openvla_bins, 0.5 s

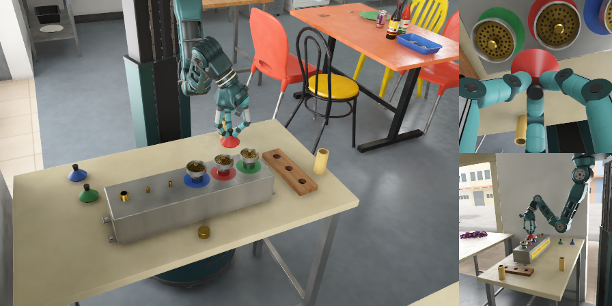R 2 -63 1126, -3 80 59, -95 -21 24, 11, tips 0 -14 151, 12 7 151, -12 7 151. Base. Camera 831, 3 -81 -59

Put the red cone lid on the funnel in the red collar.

115 153 104 128 130 128 0 128 128 128 128 128 128 128 128 128 128 128 128
